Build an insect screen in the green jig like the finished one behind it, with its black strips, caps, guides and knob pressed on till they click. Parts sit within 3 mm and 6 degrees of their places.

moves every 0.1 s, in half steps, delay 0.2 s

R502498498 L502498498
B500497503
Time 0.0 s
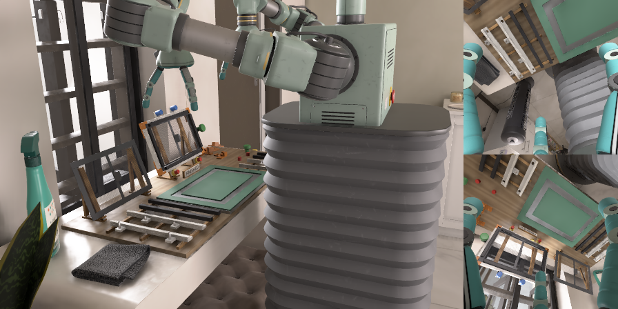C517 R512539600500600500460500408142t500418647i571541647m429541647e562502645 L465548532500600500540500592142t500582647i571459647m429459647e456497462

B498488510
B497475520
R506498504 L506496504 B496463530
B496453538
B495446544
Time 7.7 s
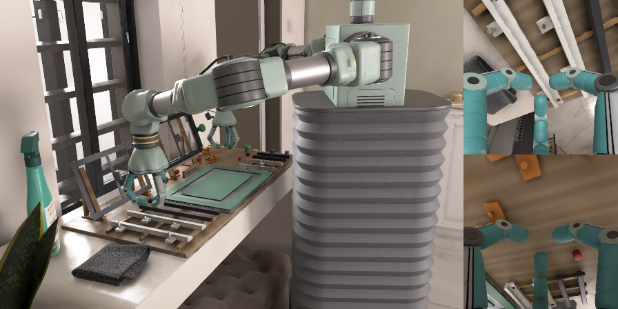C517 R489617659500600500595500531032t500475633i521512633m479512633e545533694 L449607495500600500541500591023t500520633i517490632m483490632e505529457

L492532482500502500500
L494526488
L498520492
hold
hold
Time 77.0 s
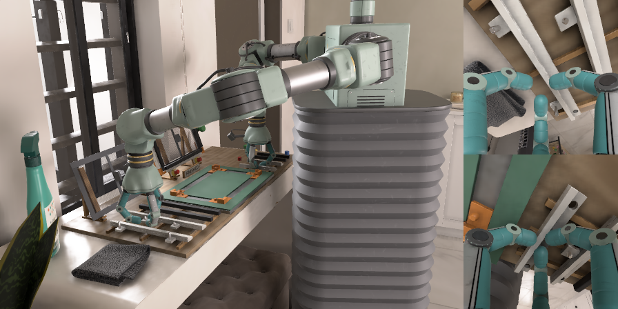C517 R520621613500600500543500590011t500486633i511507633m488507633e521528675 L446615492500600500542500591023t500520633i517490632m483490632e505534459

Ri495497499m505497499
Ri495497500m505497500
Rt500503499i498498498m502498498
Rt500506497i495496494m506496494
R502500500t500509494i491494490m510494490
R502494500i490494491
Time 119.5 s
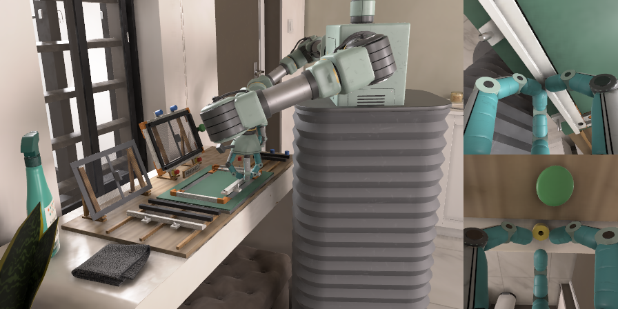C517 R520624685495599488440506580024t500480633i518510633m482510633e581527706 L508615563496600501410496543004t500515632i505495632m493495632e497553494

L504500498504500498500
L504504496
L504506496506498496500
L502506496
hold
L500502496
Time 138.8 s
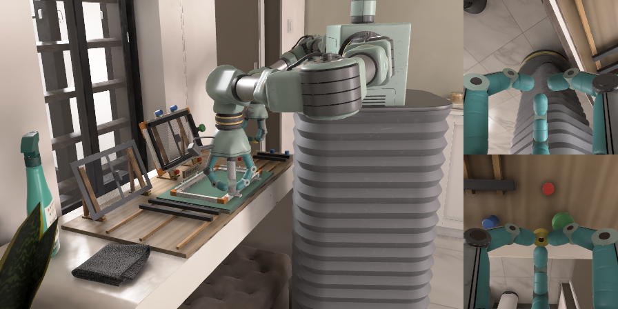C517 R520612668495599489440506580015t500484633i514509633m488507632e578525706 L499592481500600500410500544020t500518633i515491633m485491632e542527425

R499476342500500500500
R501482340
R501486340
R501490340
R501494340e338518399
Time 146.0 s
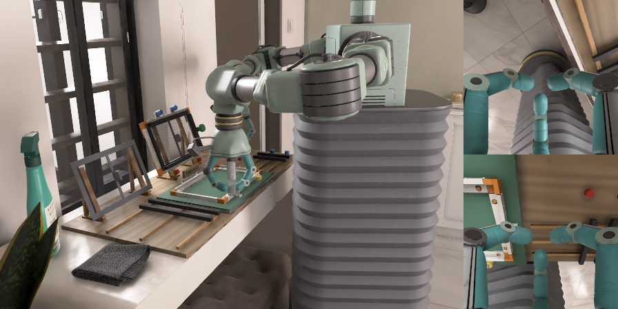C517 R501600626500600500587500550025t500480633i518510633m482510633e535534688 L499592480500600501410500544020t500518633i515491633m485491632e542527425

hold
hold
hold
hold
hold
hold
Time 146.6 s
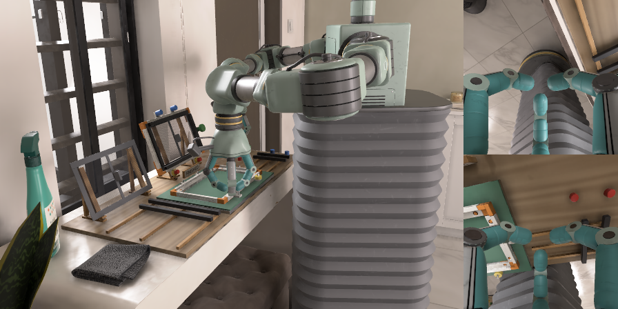C517 R500599630500600500592500540025t500480633i518510633m482510633e538534689 L499592480500600500410500544020t500518633i515491633m485491632e542527425

R504498498
hold
hold
R502498500
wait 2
R502494500 L502494500
R502482500e496484498 L502482500e496486504
R502466500e496468498 L502464500e496470504
R502446500e496452498 L502446502e496456502
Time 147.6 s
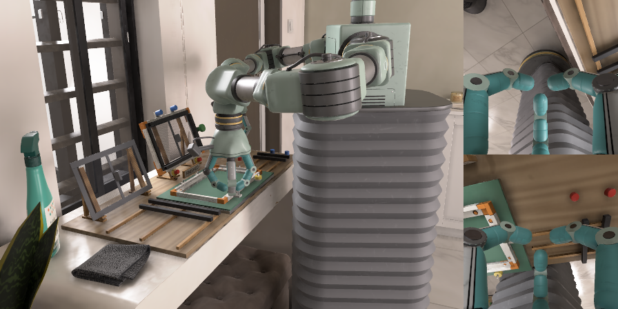C517 R500599630500600500592500540025t500480633i518510633m482510633e538533689 L499592480500600500410500544020t500518633i515491633m485491632e542527425

R502440502e496448498 L502440502e496452504
R502444502e498452498 L504444502e496454502
R502446502e498450498 L502446500e496450502
R502448500e496450496 L502446500e496448502
R502450500e496450496 L502450500e496450502
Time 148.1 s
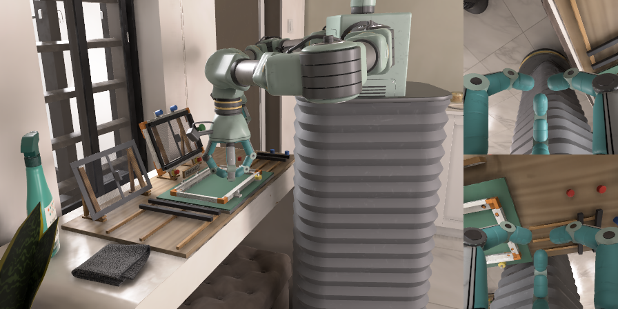C517 R500589630500600500592500540025t500480633i518510633m482510633e538523689 L499582480500600500410500544020t500518633i515491633m485491632e542517425

R502450500e496452496 L502450500e496452502
R502452500e498452498 L502450500e496452502
R502448500e498450498 L502448502e494448502
R502454500e498452498 L502452502e494450502
R502466500e498462496 L502466502e494460502
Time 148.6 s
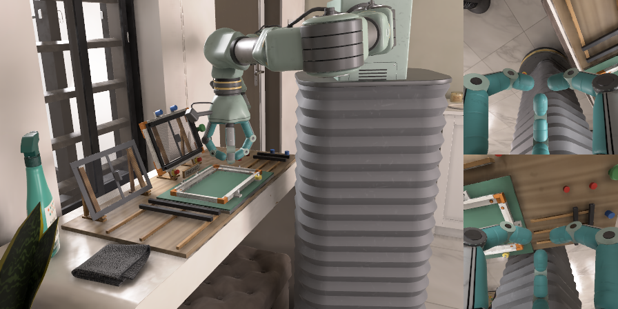C517 R500579630500600500592500540025t500480633i518510633m482510633e537515689 L499572480500600500410500544020t500518633i515491633m485491632e542509425

hold
hold
hold
R504498502
hold
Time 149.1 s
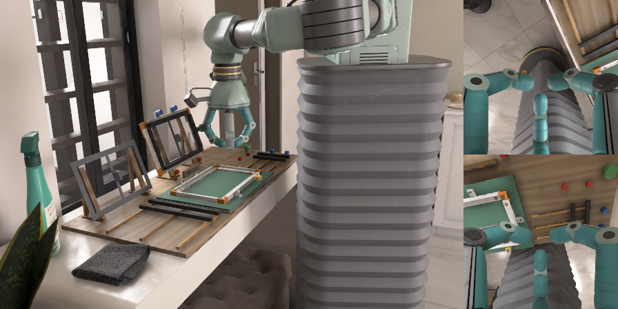C517 R500573629500600500592500540025t500480633i518510633m482510633e537508689 L499566480500600500410500544020t500518633i515491633m485491632e542501425

hold
hold
R502496500 B501501508
B502503523
B503506541
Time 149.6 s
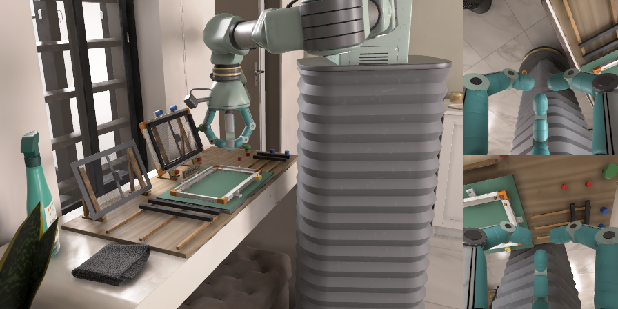C517 R500574630500600500592500540025t500480633i518510633m482510633e537508689 L499566480500600500410500544020t500518633i515491633m485491632e542502424

B504508555
B504510565
B505511570
B505511569
B504509563
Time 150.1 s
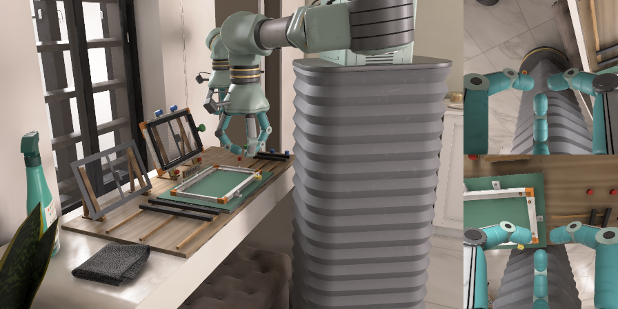C517 R487574608500600499583500556025t500480633i518510633m482510633e511508671 L512566461500600500404500527020t500518633i515491633m485491632e568502412

B503507551
B502505535
B501503518
B501502512
B503502520
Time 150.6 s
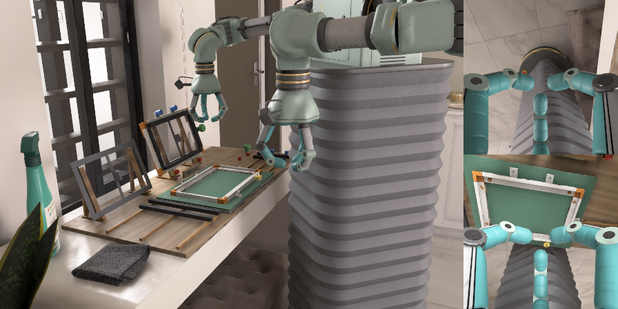C517 R479573583500600500571500570025t500480633i518510633m482510633e493508652 L530566443500600501400500509020t500518633i515491633m485491632e590502407

B505504538
B507506554
B508508565
B508508570
L506498498 B508508569
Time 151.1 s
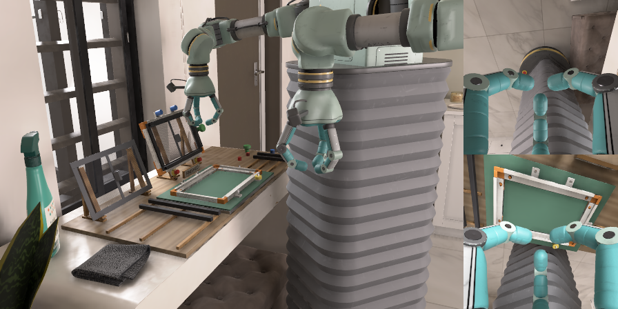C517 R475574571500600499564501577025t500480633i518510633m482510633e482508640 L539566437500600500400500500020t500518633i515491633m485491632e603502405

B507507563
B506506552
B504504538
B503502520
hold
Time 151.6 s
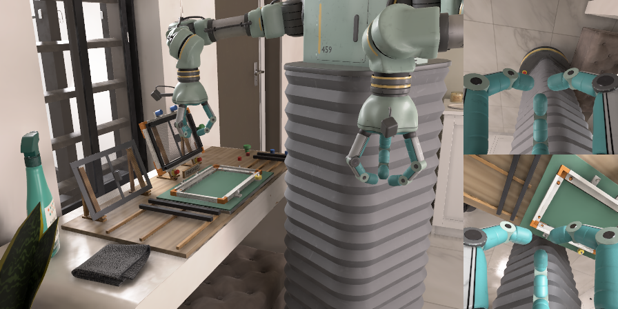C517 R472573535500600500544500590025t500480633i518510633m482510633e461508604 L567566421499600501403500475020t500518633i515491633m485491632e638502407

hold
hold
hold
hold
hold
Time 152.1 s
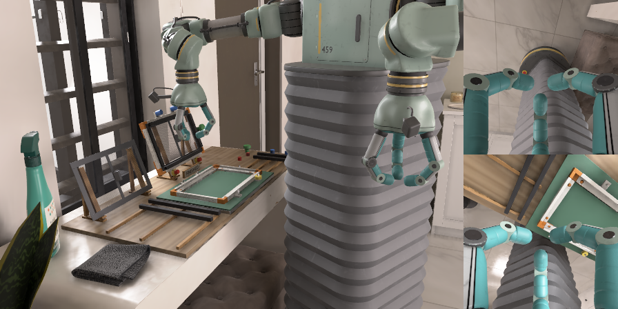C517 R472574533500600500542500591025t500480633i518510633m482510633e460508602 L569566420500600500404500473020t500518633i515491633m485491632e639502407

hold
hold
hold
R488496514
R473496527500502500500
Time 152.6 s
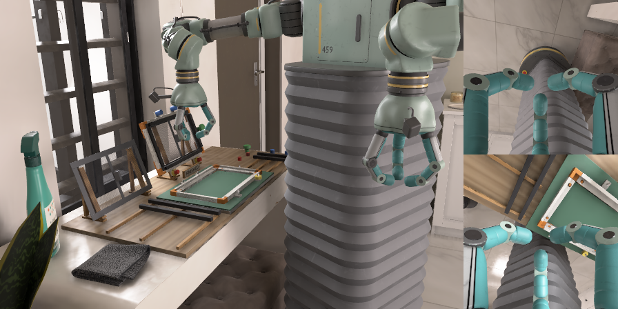C517 R472573533500600500542500591025t500480633i518510633m482510633e460508602 L570566420500600500404500473020t500518633i515491633m485491632e639502407

R449494543498504500500
R431492557498506500500
R411490572498508500500
R398490584498510500500
R390490590498512500500
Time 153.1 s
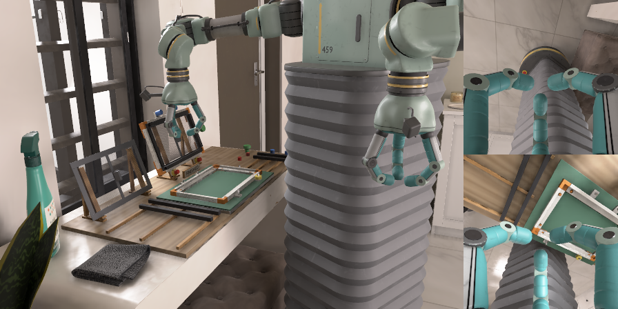C517 R461573541500600499544501590025t500480633i518510633m482510633e463506612 L570566420500600500404500473020t500518633i515491633m485491632e639502407

R386490592498514498500
R388492592500518498500
R388494592500522498500
R390496594502532498500
R392500596504542496500
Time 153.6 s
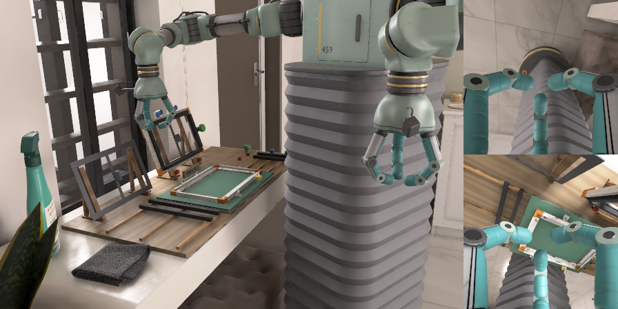C517 R438572559502600498554501584025t500480633i518510633m482510633e468503624 L569566420500600500404500473020t500518633i515491633m485491632e639502407

R402508596504556494500
R414516594506568494500
R430526589506578494500
R444532585508584492500
R458538585508588492500
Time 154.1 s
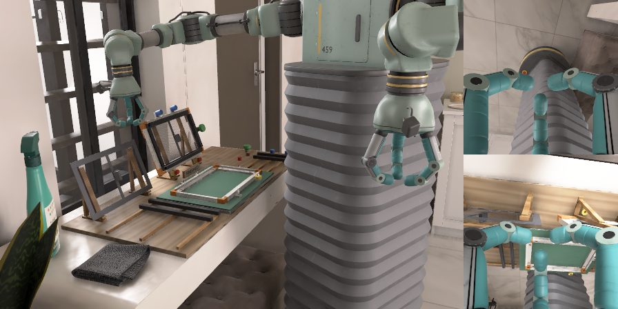C517 R418574578506600499582495557025t500480633i518510633m482510633e468504624 L569566420500600500404500473020t500518633i515491633m485491632e639502407

R468542587510588492500
R480552592510586494500
R490558598510580494500
R506566606508564496500
R520572612506544500500
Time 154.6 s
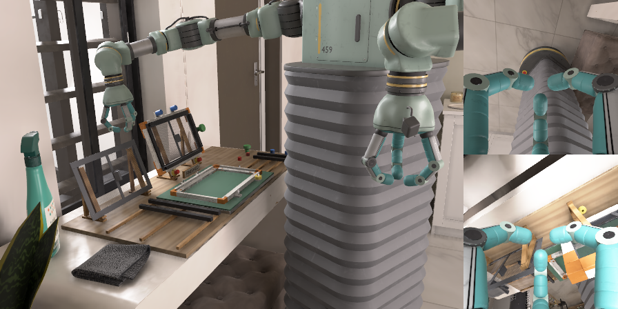C517 R411584597512599500599488498025t500480633i518510633m482510633e468508623 L569566420500600500404500473020t500518633i515491633m485491632e639502407

R538576613504518502500
R550574613502496504500
R558570603500478506500
R560564595498470506500
R552552575498470506500
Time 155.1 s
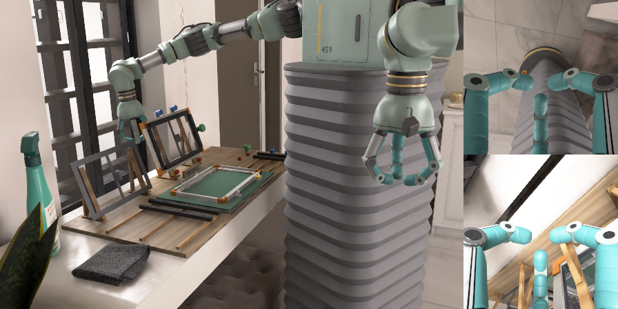C517 R418600620512599501598489484025t500480633i518510633m482510633e475513633 L569566420500600500404500473020t500518633i515491633m485491632e639502407

R541538557498474504500
R525520533
R514508516500492502500
hold
hold
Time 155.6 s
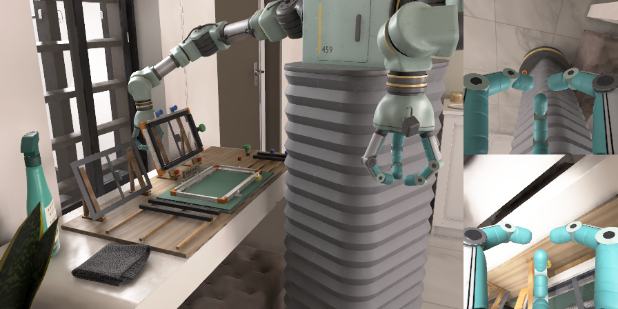C517 R425608631509600501600491500025t500480633i518510633m482510633e480513640 L569566420500600500404500473020t500518633i515491633m485491632e639502407

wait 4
R504496498
hold
hold
hold
Rt500505502i496498501m503498501
Rt500504504m493504503
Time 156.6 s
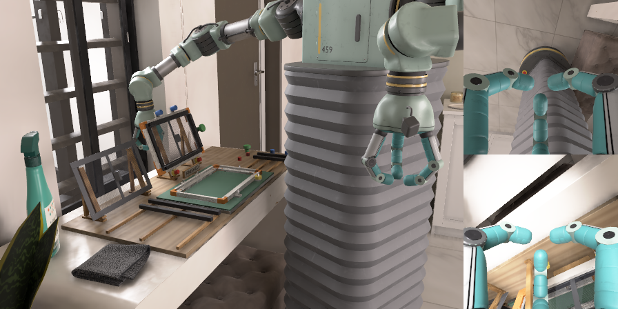C517 R425608631509600502600491500025t500480633i518510633m482510633e480512640 L569566420500600500404500473020t500518633i515491633m485491632e639502407

Rt500504504m493504503
Rt500504503i496498501m493504503
Rt500505502m493504503
Rt500506501i496498501m493504503
Rt500507500i496498501m493504503
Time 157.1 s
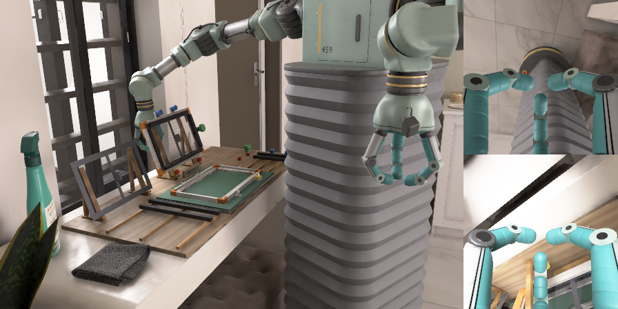C517 R425608631509600502600491500022t500487638i513507635m475514637e480512640 L569566420500600500404500473020t500518633i515491633m485491632e639502407

Rt500508498m493504502
Ri496498501m492505502
Rm492505502
Ri497498500m492505501
Ri497497500m493504501
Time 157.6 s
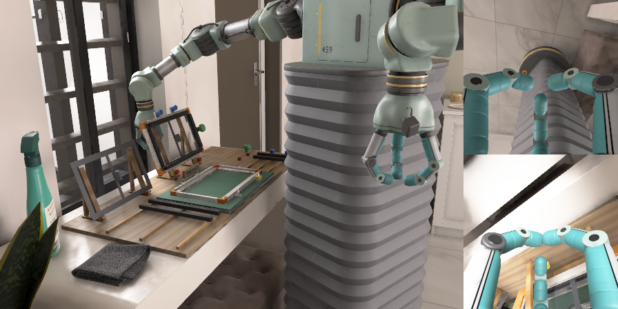C517 R425608631509600502600491500022t500495637i508505637m463521641e480512640 L569566420500600500404500473020t500518633i515491633m485491632e639502407

Ri497497500m495503501
Ri497497500m496502501
R504502498500500498500t500502500i497498500m497502501
R510512494502498496500t500502500i496498500m497502501
R516524490502498492500t500501501i496498500
R522534488504498488500t500499503i497497500m497501501
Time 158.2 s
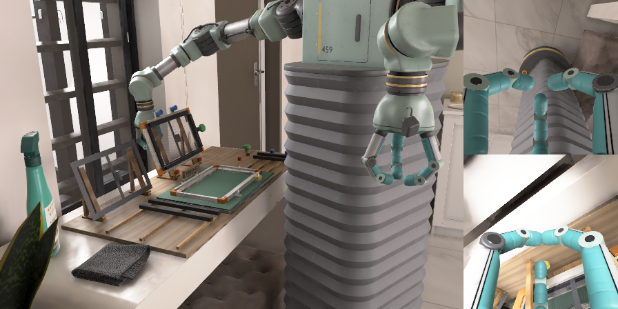C517 R425608631509600501600491500028t500495639i507505639m455526643e480513639 L569566420500600500404500473020t500518633i515491633m485491632e639502407

R526540483504498484500t500498504i497498500m497501501
R528542477504496482500t500497504i498498501m497501501
R527538473502494482500t500496504i498499501m498502501
R525532471502494484500t500496503i499500501m498502501
R521524472500494490500i501500502m498502501
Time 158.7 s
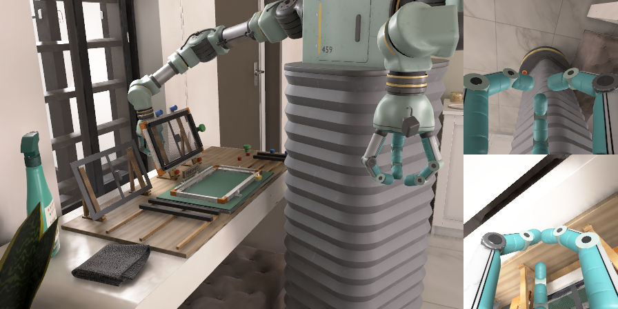C517 R430616627519598504598481502033t500491644i507504642m451528644e477519633 L569566420500600500404500473020t500518633i515491633m485491632e639502407

R517516476500494494500t500499501i502501502m497501501
R514508484i502501502m497501501
R510502490498498498500i502501502m497502500
Ri502501502m497502500
hold
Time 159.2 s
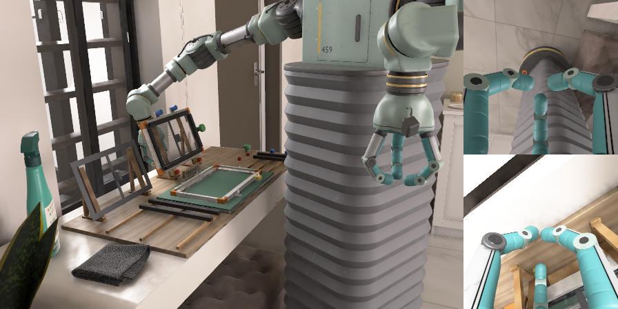C517 R433621622525597505597475506039t500488647i508505645m446531646e476522630 L569566420500600500404500473020t500518633i515491633m485491632e639502407

Rm498501501
R502498500m498501501
hold
Rm498501500
Rm497501500
Rm497501500
Rm498501500
Rm498502500
R502496500m498502500
Rm498502500
Rm498501500
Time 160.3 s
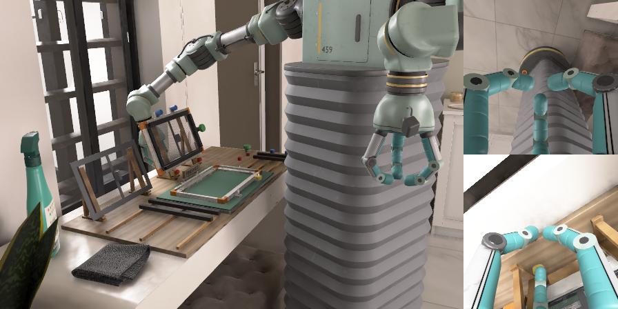C517 R434621622525597504596474506047t500488647i510506646m438536647e475523630 L569566420500600500404500473020t500518633i515491633m485491632e639502407

Rm498501500
Rm497501500
hold
Rm498501500
Rm498502500
Rm498502500
Rm497502499e492494492
Rm497501499
Rm497501499e486484486
Rm498501500
Rm498501500e484482482
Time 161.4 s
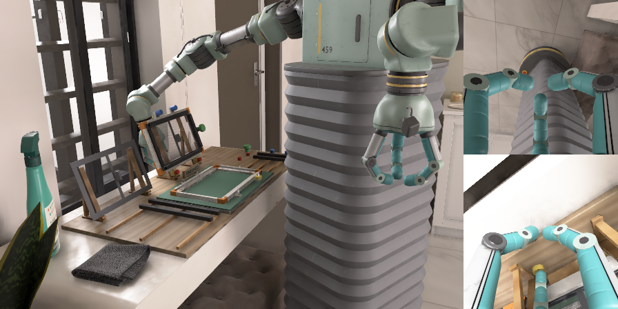C517 R434621622525597504596474506053t500488647i510506646m431540646e475521629 L569566420500600500404500473020t500518633i515491633m485491632e639502407

Rm498501500e486482482
Rm497502499e484482480
Rm497502499e484484480
Rm497502499
Re486486480
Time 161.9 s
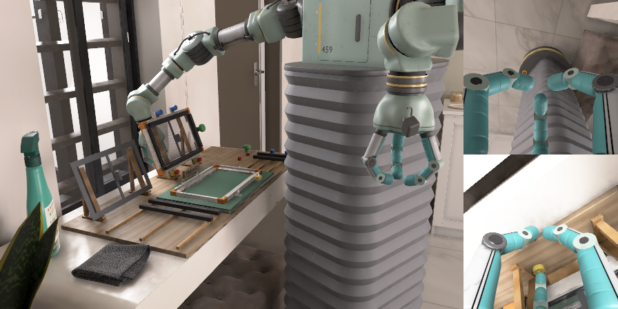C517 R434621622525597504596474506056t500488647i510506646m427542645e472517627 L569566420500600500404500473020t500518633i515491633m485491632e639501407

Re484488478
hold
hold
hold
hold
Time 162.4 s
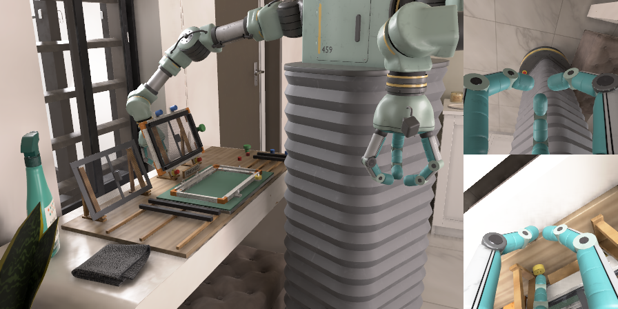C517 R433621622525597504596474506058t500488647i510506646m424544644e470515624 L569566420500600500404500473020t500518633i515491633m485491632e639502407

hold
R504502500502500502500
R506506498
R506508498504500502500
R506506498
R504504500502500502500
R502502500e502510500
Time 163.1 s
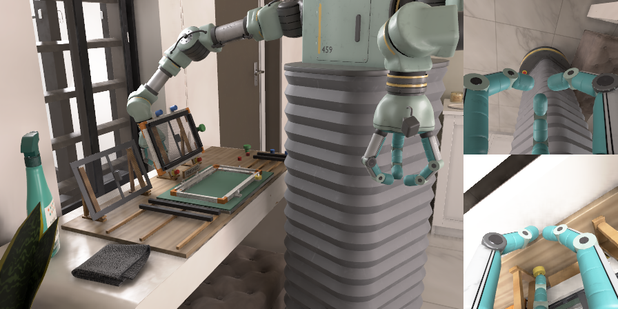C517 R434622622525597505597475505058t500488647i510506646m424544644e469515623 L569566420500600500404500473020t500518633i515491633m485491632e639502407

R500500506502502502500e504510502
R496496512504504504500e504510506
R494492520508508506500m501497501
R491490524510510506500m502496501
R489490530510510508500m503495502
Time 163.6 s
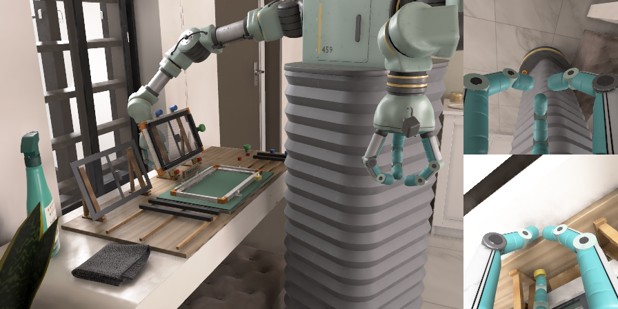C517 R433623623524597506597476504059t500488647i510506646m423545643e470516625 L569566420500600500404500473020t500518633i515491633m485491632e639502407

R487490532510510510500m505495503
R487488536510510512500
R489490538508510512500m505497503
R491490542508510512500m505498503
R495492544508510510500m504499502
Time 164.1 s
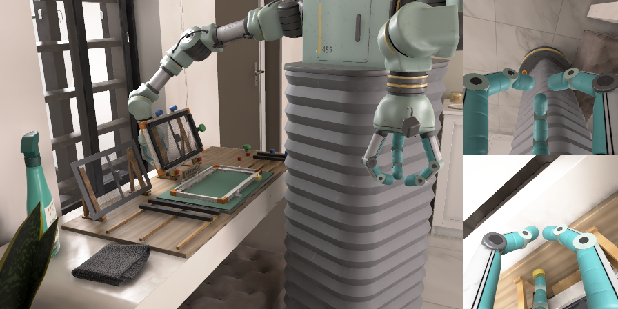C517 R431621629519598511598482496058t500488647i510506646m423543643e471515627 L569566420500600500404500473020t500518633i515491633m485491632e639502407

R501494544506510508500m504500502
R507496544504512506500m504499502
R511498540504512504500m504498503
R513498534504510502500m505496503
R513498526m505495503
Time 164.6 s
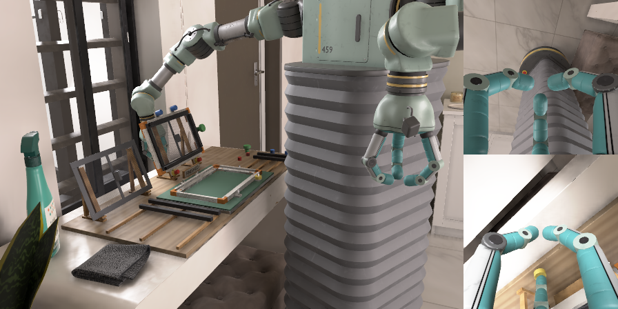C517 R430619638514598513598487487059t500488647i510506646m424546644e474514631 L569566420500600500404500473020t500518633i515491633m485491632e639502407

R512498520502504502500m501495501
R508496514m499496500
R506492506502502502500m498497499
R504484502m499499499
R502478500m501501499
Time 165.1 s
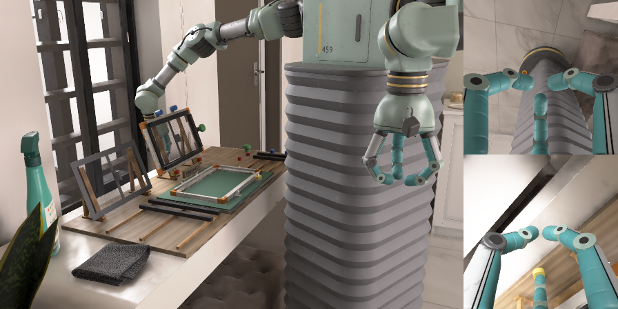C517 R432619642514598513598488483058t500488647i510506646m423543644e475513633 L569566420500600500404500473020t500518633i515491633m485491632e639502407

R502472502m501503500
R500472502
Rm501501501
hold
R502494500
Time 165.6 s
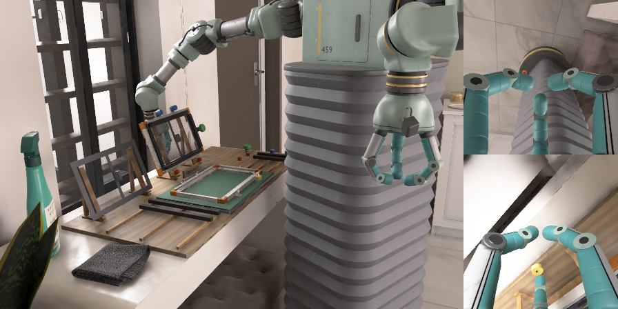C517 R432615642514598514598489483058t500488647i510506646m423544643e476510636 L569566420500600500404500473020t500518633i515491633m485491632e639502407

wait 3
Rt500496499i504502500m502499501
Rm509495504
Rt500496499
Rt500495499i504502499m509495503
Rt500494500i504502500m509495503
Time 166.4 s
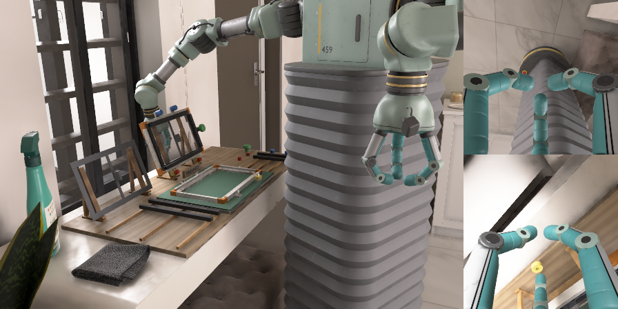C517 R431614642514598514598488483058t500485646i513507646m429541646e476509636 L569566420500600500404500473020t500518633i515491633m485491632e639502407

Rt500493501i503502500m509495503
Rt500492501i504503500m509495502
Rt500492501i504503500m509495502
Rt500492501i504503500m509495502
Rt500493500i505503500m509495501
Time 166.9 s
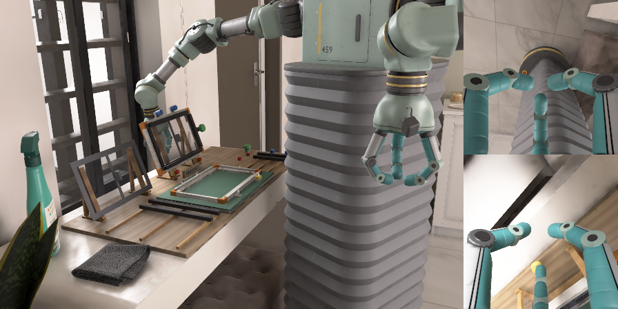C517 R431614642514598514598488483059t500475646i518510646m443533651e476510636 L569566420500600500404500473020t500518633i515491633m485491632e639502407

Rt500495500i506503501m509495501
Ri506503501m508495501
Ri506503501m507496500
Ri505503500
R502496496500502500500t500496493i505503490m485509494
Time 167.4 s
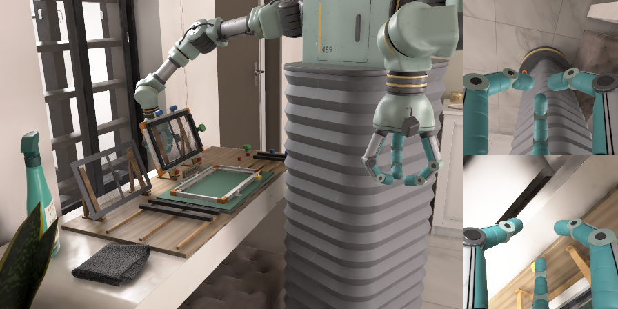C517 R431614642514598514598488483060t500466647i525515647m455526653e476510636 L569566420500600500404500473020t500518633i515491633m485491632e639502407

R500498488498506500500t500500490i500500486m489506495
R498498478496508500500t500504488i498499489m494504496
R495500470494512500500t500508493i494496495m504498498
R495500466494514500500t500506496i492495498m507496499
R497500466494516500500i495497499m508495499
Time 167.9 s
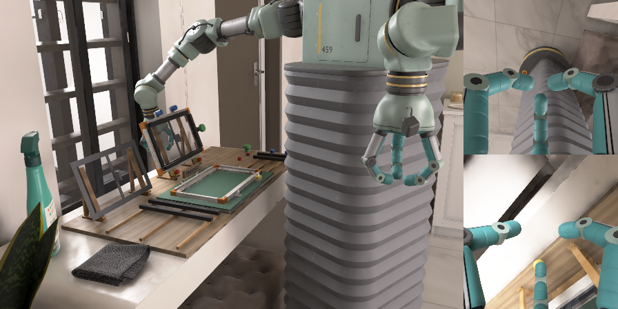C517 R431615640514598512597488480065t500468635i527515634m449530648e476510635 L569566420500600500404500473020t500518633i515491633m485491632e639502407

R499500468494516500500i495497499m510494499
R503500468492516498500m510494496
R505502468492516498500t500501500i498499500m510494492
R507502470492514496500t500503500m512493487
R509504470492514496500t500504500m511494490
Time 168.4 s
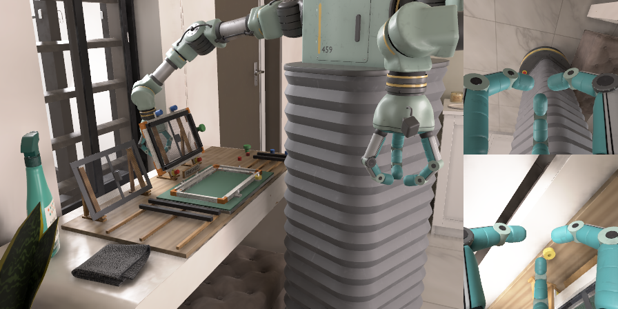C517 R430615634516599506595487471047t500473633i519511632m461523645e475511633 L569566420500600500404500473020t500518633i515491633m485491632e639502407

R511504470492514496500t500504500m510494494
R517506470492514494500t500504500m509495498
R521508472494512494500t500502499i498499499m501499499
R525510473494510492500t500504498i495497497m502499498
R527510475494508494500t500499500i499500500m501499500
